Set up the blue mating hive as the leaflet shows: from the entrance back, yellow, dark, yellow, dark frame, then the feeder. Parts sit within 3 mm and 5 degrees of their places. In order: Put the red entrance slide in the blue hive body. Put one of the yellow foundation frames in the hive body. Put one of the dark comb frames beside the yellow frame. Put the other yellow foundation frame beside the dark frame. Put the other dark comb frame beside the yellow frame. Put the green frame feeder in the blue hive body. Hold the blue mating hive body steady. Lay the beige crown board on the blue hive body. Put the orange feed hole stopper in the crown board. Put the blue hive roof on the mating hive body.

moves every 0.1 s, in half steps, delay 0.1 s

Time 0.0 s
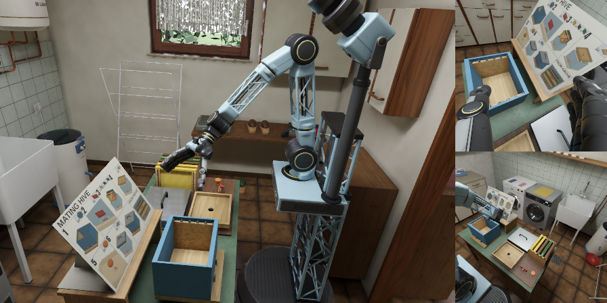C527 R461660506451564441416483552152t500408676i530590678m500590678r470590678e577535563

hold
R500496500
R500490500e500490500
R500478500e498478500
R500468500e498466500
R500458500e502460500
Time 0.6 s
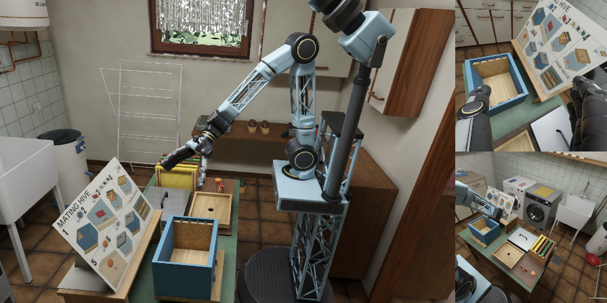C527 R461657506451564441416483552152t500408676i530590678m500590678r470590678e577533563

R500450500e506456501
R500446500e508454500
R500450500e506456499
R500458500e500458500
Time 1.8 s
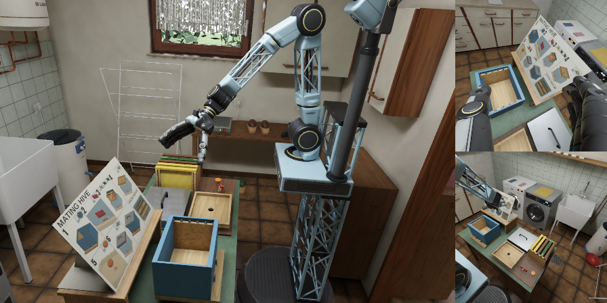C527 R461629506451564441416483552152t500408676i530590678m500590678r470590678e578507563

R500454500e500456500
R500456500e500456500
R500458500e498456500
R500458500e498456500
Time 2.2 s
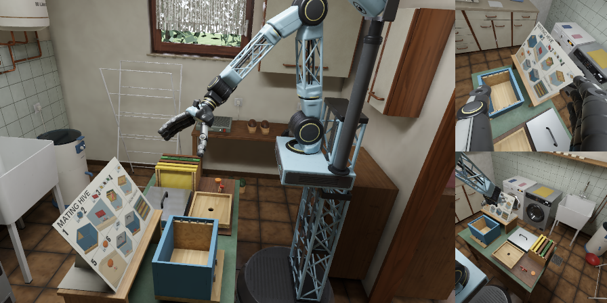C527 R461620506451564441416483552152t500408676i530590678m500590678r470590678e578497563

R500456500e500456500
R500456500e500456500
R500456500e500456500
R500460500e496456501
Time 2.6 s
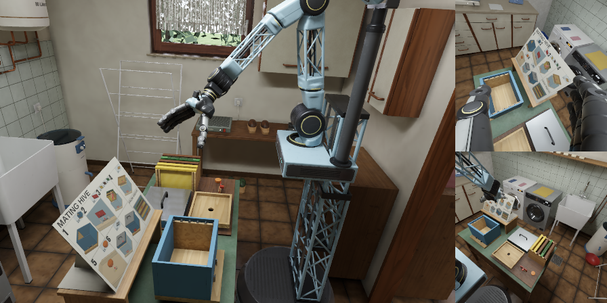C527 R461611506451564441416483552152t500408676i530590678m500590678r470590678e578488563

R500468500e490458500
R500482502e490472500
R500492500e496488499
hold
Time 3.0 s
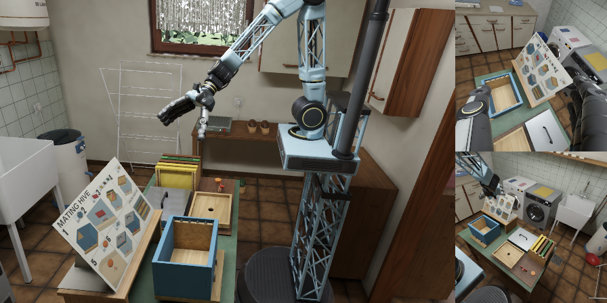C527 R461605506451564441416483552152t500408676i530590678m500590678r470590678e577480563

hold
hold
hold
B500500499
B500500490
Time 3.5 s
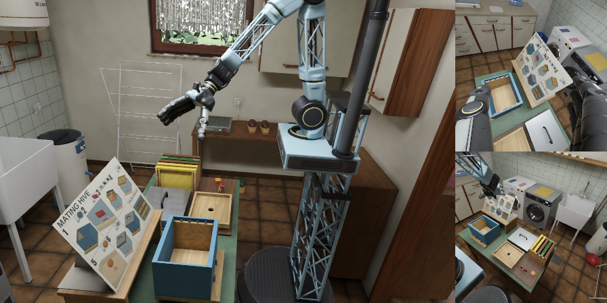C527 R461605506451564441416483552152t500408676i530590678m500590678r470590678e577480562

B500500474
R499500504 B500500457
R499500506 B500500446
B500500442
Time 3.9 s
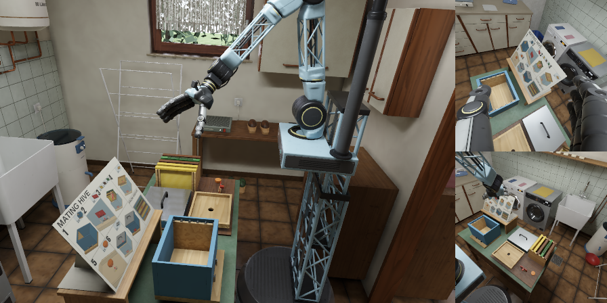C527 R458605516447564445420483557152t500408676i530590678m500590678r470590678e577480565

B500500447
B500500460
B500500479
B500500493
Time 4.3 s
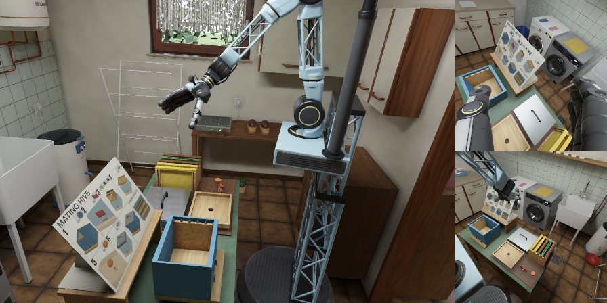C527 R452605540440564453429483568152t500408676i530590678m500590678r470590678e577480570

R501500496 B500500498
B500500497
B500500496
R500498500 B500500494
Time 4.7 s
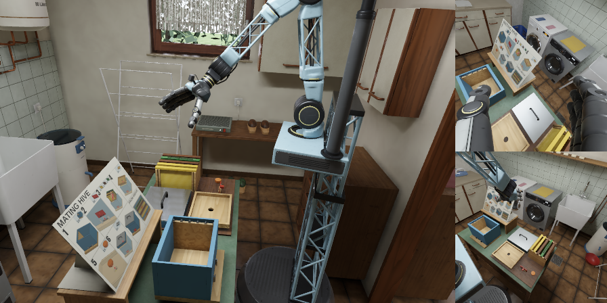C527 R452605542439564454430483569152t500408676i530590678m500590678r470590678e577480571

B500500492
B500500490
B500500489
B500500488
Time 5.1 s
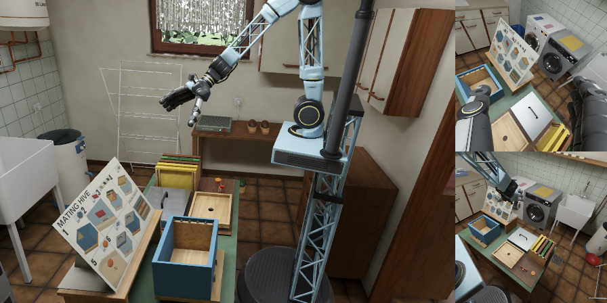C527 R452605546438564455431483571152t500408676i530590678m500590678r470590678e578480571

B500500487
B500500486
B500500484
B500500483
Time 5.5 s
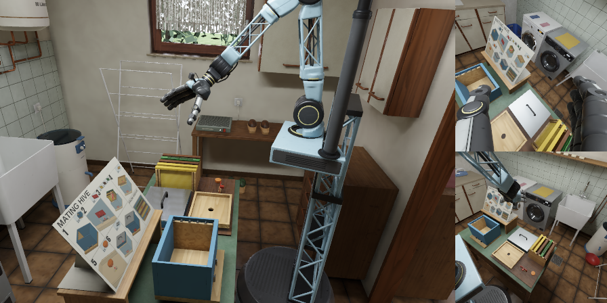C527 R451605551436564458434483573152t500408676i530590678m500590678r470590678e578480573

B500500483
B500500483
B500500482
B500500481
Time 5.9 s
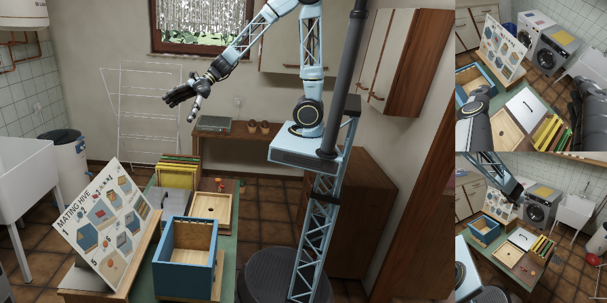C527 R451605559434564461438483576152t500408676i530590678m500590678r470590678e579480574

B500500481
B500500481
B500500482
B500500482
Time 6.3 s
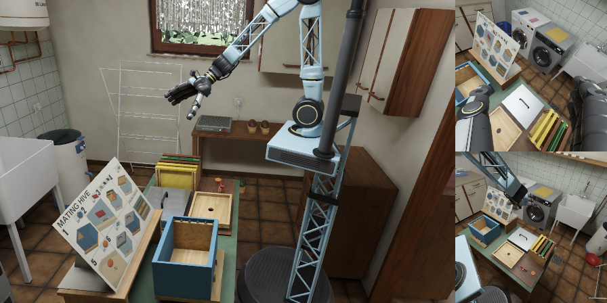C527 R451605568432564464442483580152t500408676i530590678m500590678r470590678e579480576

B500500482
B500500482
B500500483
B500500484
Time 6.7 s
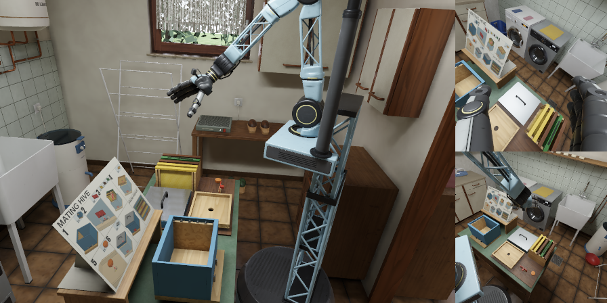C527 R451605577431564468446483583152t500408676i530590678m500590678r470590678e580480578

B500500485
B500500486
B500500487
B500500488
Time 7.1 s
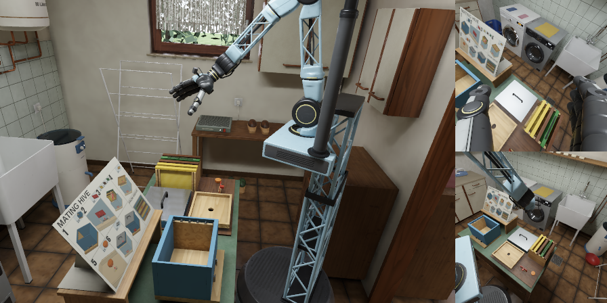C527 R452605584429564471450483585152t500408676i530590678m500590678r470590678e580480580

B500500490
B500500491
B500500493
B500500494
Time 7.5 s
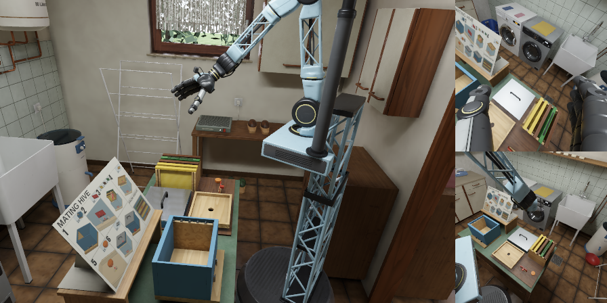C527 R452605589428564473452483586152t500408676i530590678m500590678r470590678e581480581

B500500496
B500500497
hold
hold
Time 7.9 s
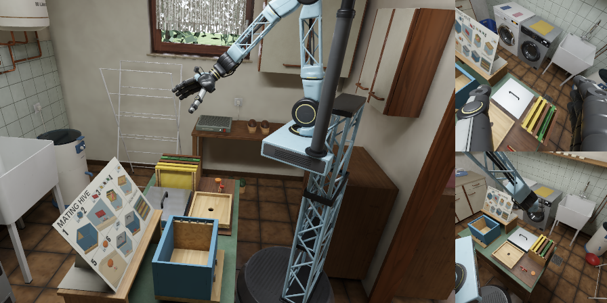C527 R453605591428564474454483587152t500408676i530590678m500590678r470590678e581480581

hold
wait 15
R500498500
R500490500e500490500
R500474500e500474500
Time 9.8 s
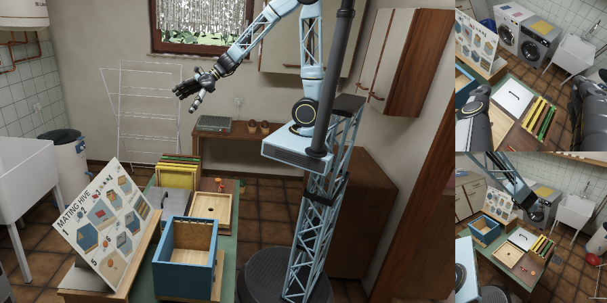C527 R453604591428564474454483587152t500408676i530590678m500590678r470590678e581480581

R500456500e502460498
R500446500e507454495
R500448500e505454497
R500454500e502456500
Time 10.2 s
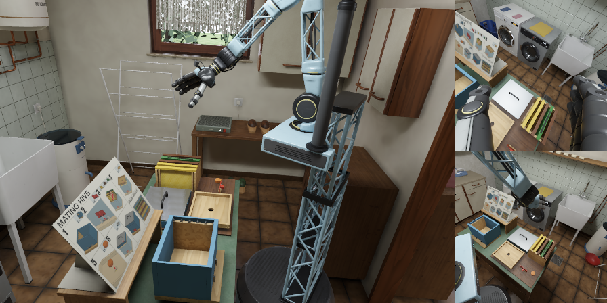C527 R453596591428564474454483587152t500408676i530590678m500590678r470590678e582473580

R500458502e500456500
R502458502e500458500
R502460498e498458502
R500472500e490460506
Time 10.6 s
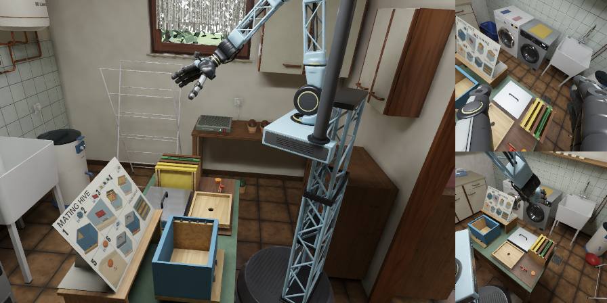C527 R453587591428564474454483587152t500408676i530590678m500590678r470590678e582464580

R500488500e490476506
hold
R500500500
hold
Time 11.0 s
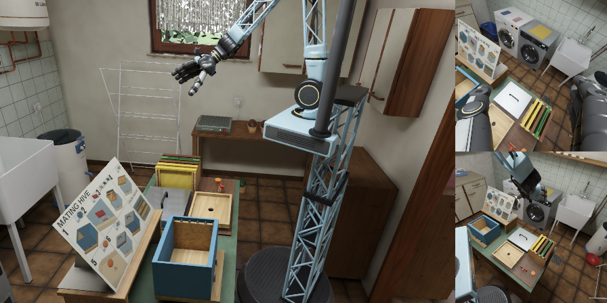C527 R453584591428564474454483587152t500408676i530590678m500590678r470590678e581459581

hold
Rt500495496i500511495m500502498r500502498
Rt500498498i500515492m500492502r500492502
Rt500522508i500515492m500484505r500484505
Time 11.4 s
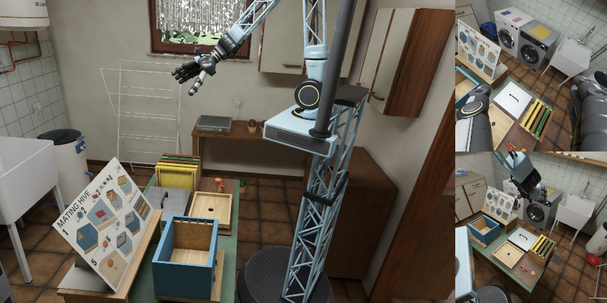C527 R453584591428564474454483587152t500407675i530593677m500590678r470590678e581459581

Rt500524509i500515491m500484505r500484505
Rt500524508i500514491m500484504r500484504
Rt500521505i500514490m500484503r500484503
Rt500516503i500511491m500484502r500484502
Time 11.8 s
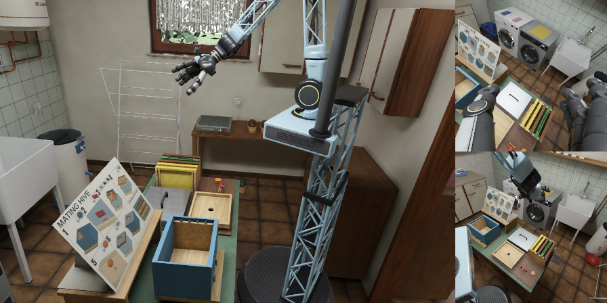C527 R453584591428564474454483587124t500426682i530612666m500573683r470573683e581459581

Rt500513502i500509493m500484502r500484502
Rt500510501m500484501r500484501
Rt500508500i500503497m500486500r500484500
Rt500507500i500501499m500490500r500484500
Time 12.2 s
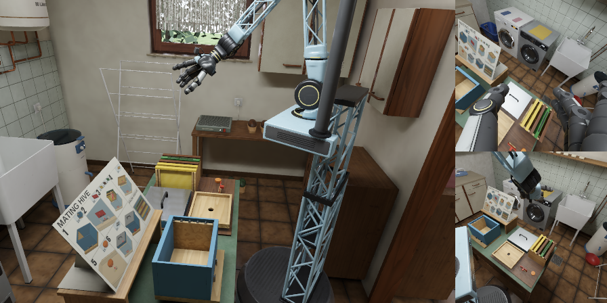C527 R453584591428564474454483587088t500442685i530625656m500554685r470554685e581459581

Rt500506499m500493499r500484499
R500502500t500506499m500494498r500484498
R495514503503502497500t500506499r500484498
R490530506508504492500t500507498m500495498r500484496
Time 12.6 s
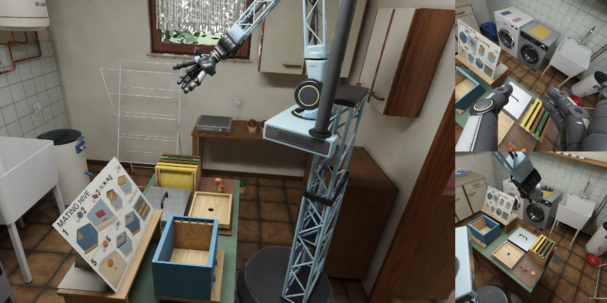C527 R453584591428564474454483587068t500450685i530626655m500542684r470534684e581459581

R481556510518508485500t500508498m500495498r500485496
R475580513523512478500t500508498m500495498r500485495
R472598516530516476500t500509497m500495498r500485495
R471608520536518475500t500510497m500495498r500486494
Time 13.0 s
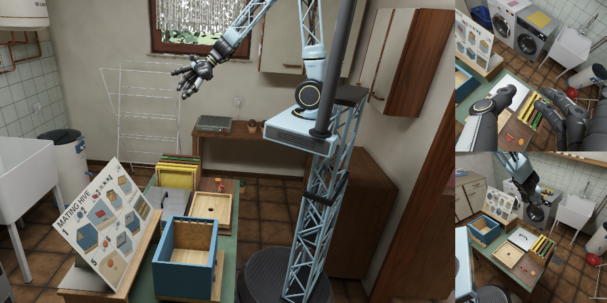C527 R450594593434573484456479587054t500459683i530626655m500536682r470515680e573461584

R477612522542518474500t500510496m500495497r500486493e394538518
R481614520544518477500t500510496m500496498r500486493
R485610521547516482500t500508495r500487492
R493610521549512484500t500505497r500487492
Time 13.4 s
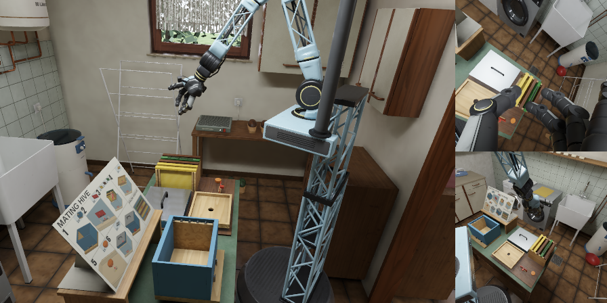C527 R444617598447584512461463585036t500470679i530626655m500530679r470497672e552468588

R502604521548508488500r500489492
R508600520544504493500r500491493
R516596522544500497500r500494494
R526596522541494501500r500496495
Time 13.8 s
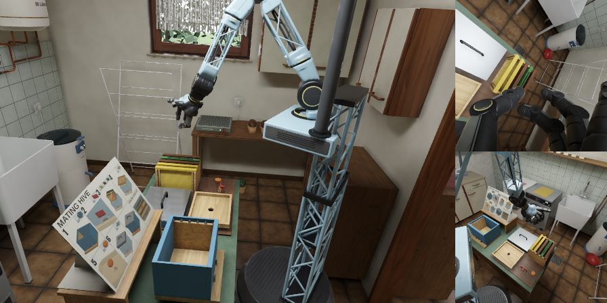C527 R444639603456580541462442572031t500475676i530626655m500529678r470483662e527482586

R534594522536490504500r500498496
R544594524529484508500r500498496
R552594524520480513500r500498496e414602518
R564594526507480514500r500498496e426604547
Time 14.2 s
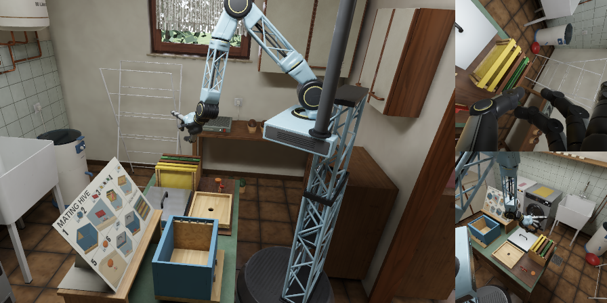C527 R450658608452567556459426553031t500475676i530626655m500529678r470479656e507500583

R572594526493480515500r500498496
R579592523478482516500r500499496
R584590518466486517500r500499496
R582584516457494517500r500499496
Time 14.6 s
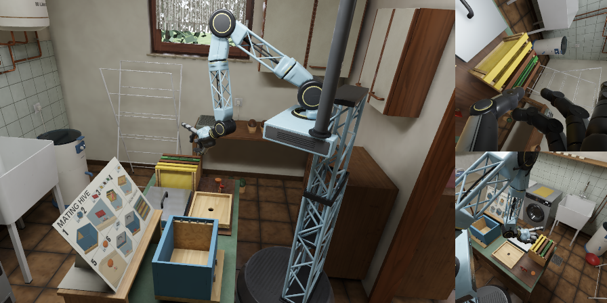C527 R463677613438563548460423549031t500475676i530626655m500529678r470477651e495520596

R579578513451500516500r500499496
R577574511450504514500r500499496
R578574509448508513500r500499495
R576574508448512515500r500499495
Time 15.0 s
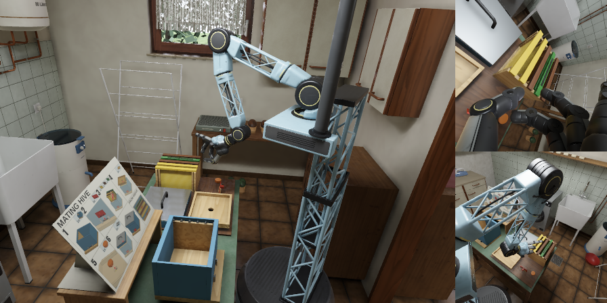C527 R479694615431567527467437571031t500475676i530626655m500529678r470475646e495540625

R576576506445516517500r500499495
R577580504447518517500r500499495
R575582502450520516500r500499495
R569580501453522516500r500500495
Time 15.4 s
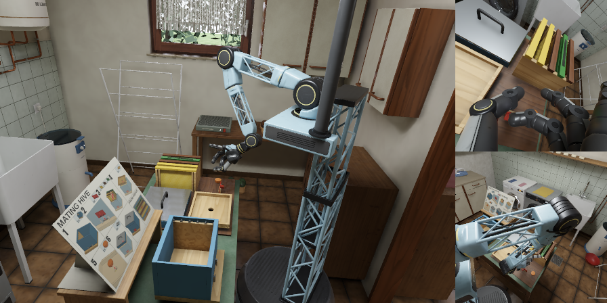C527 R494709616426566511482464592031t500475676i530626655m500529678r470474640e508565655

R564576498460522516500r500500496
R558570496466520513500r500500496
R548560496476516509500r500500495e561596538
R537548498482514506500r500500495e544574522
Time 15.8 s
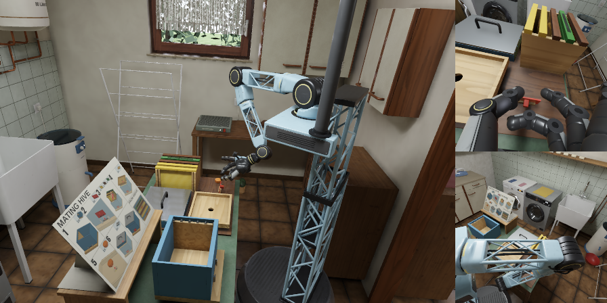C527 R507725615420560505500490600031t500475676i530626655m500529678r470473634e526592672

R525532497489510504500r500500495
R515520497493506503500r500500495
R508510500r500500495
Rr500501495
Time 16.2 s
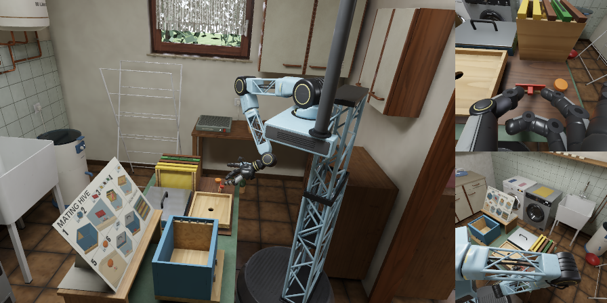C527 R512732615418558506507500600031t500475676i530626655m500529678r470474627e533604675

R500500502500500500500r500501496
Rr500501496
Rr500501497
hold
Rr500500499
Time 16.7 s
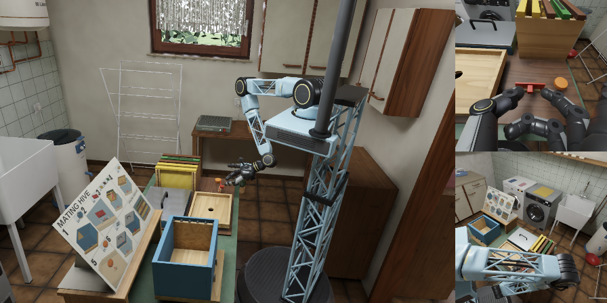C527 R513733615418557506508500600031t500475676i530626655m500529678r470475619e534605676

hold
R500502500
R494510499
R486520497500498502500
R480530496
R480536496500498502500
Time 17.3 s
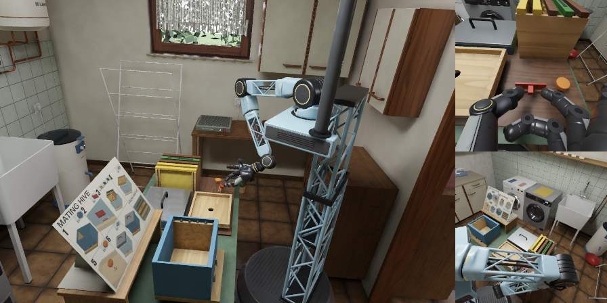C527 R511736615418557505507500600031t500475676i530626655m500529678r470475619e534606675

R484532497500498500500
R488524499
R492518498
R496516499
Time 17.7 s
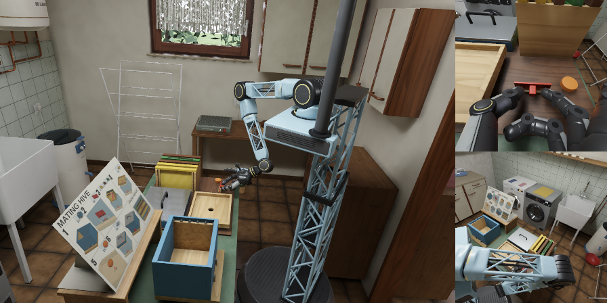C527 R508742614418556505506500600031t500475676i530626655m500529678r470475619e533611673

R498510500
hold
hold
Rt500502500
Rt500506501m500493499
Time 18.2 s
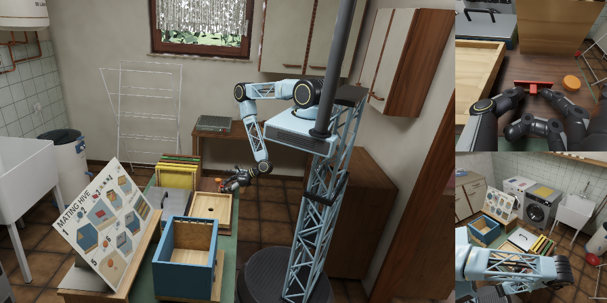C527 R507743614418557505506500600031t500475676i530626655m500529678r470475619e533612673

Rm500492498
Rt500507501m500492498
Rt500508499m500492497
Rt500507499m500492497
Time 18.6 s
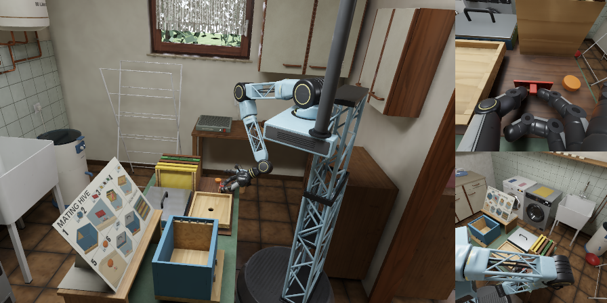C527 R507743614418557505506500600016t500481677i530626655m500521677r470475619e533612673

Rm500492497
Rt500506499m500492497
Rt500508498
Rt500510497
Rt500511496
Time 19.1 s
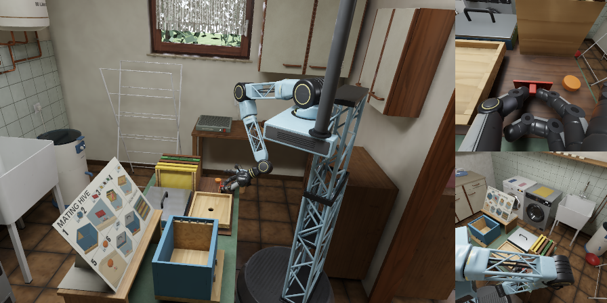C527 R507743614418557505506500600009t500486677i530626655m500518675r470475619e533612673

Rt500512495
Rt500511494
R500496500
R500484500499500496500
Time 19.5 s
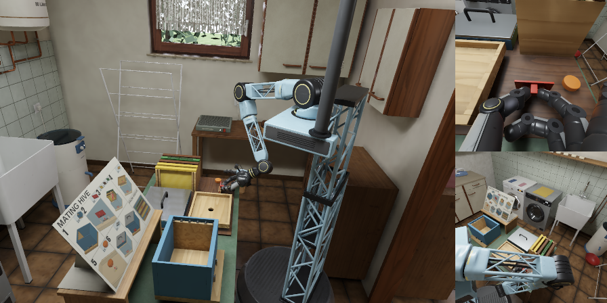C527 R507743614418557505506500600009t500488676i530626655m500521676r470475619e533612673

R500466498500500490500
R497444493500500480500e482410508
R495428487498500471500e473380500
R490424471497500467500e449364479
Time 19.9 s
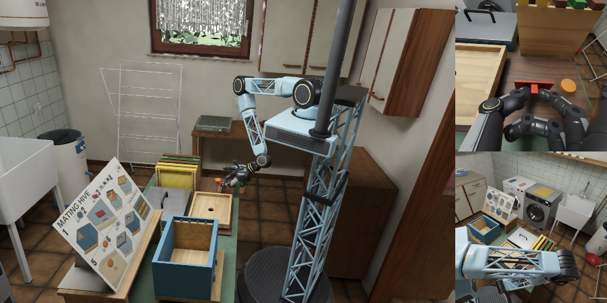C527 R507735613424564505506500600009t500489675i530626655m500521676r470475619e531603674

R484430453498500463500
R476446433498500461500
R471464418499500459500
R469478405496500460500
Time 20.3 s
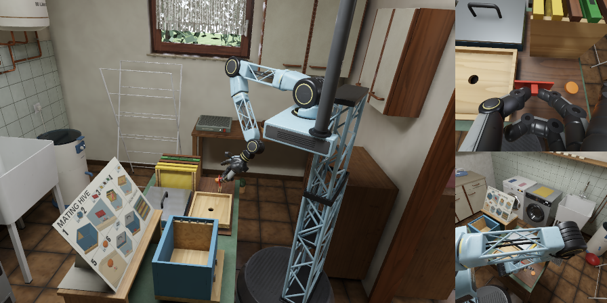C527 R504723603442582504507500600009t500489675i530626655m500521676r470475619e518577666

R469486397498500461500e400416366
R474492392497500465500e406428357
R480494387499500467500e419444355
R492496388500500473500e433462367
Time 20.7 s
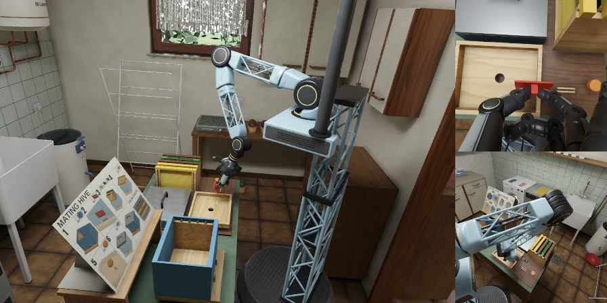C527 R498721582464593502507500600009t500489675i530626655m500521676r470475619e499561641

R504498388498500479500e443480375
R516502389499500485500e452502391
R526504391e458522403
R537506396
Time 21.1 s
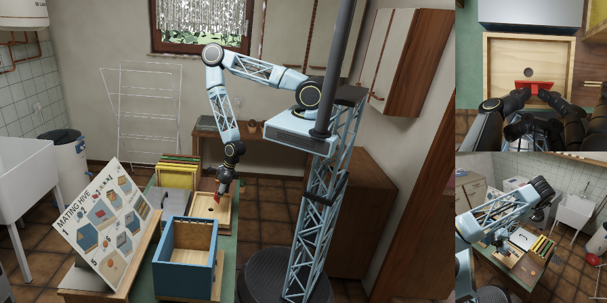C527 R500721559477597502508500600009t500489675i530626655m500521676r470475619e487557617

R545504399
R546506400499498504500
R545506399501498506500
R541508396500500508500
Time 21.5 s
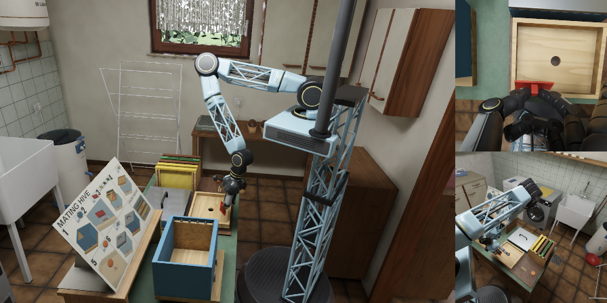C527 R508722538476597501507500600009t500489675i530626655m500521676r470475619e479566598

R535508395501500513500
R529510394502500521500
R524510391500500527500
R515510393501500533500
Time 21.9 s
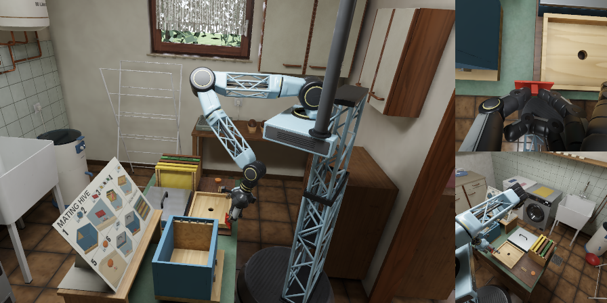C527 R515724516466594503507500600009t500489675i530626655m500521676r470475619e476579575

R508512399502500537500
R501512404503500542500
R497512409503500542500
R494512413501500541500
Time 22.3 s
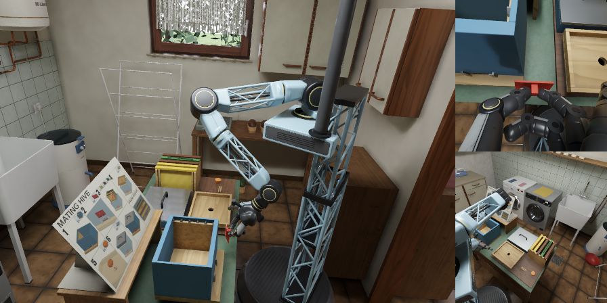C527 R515726495443582505508500600009t500489675i530626655m500521676r470475619e479595545

R494512415501500541500
R493510421502498537500
R491510426501498531500e564526385
R489510436501500525500e564496385
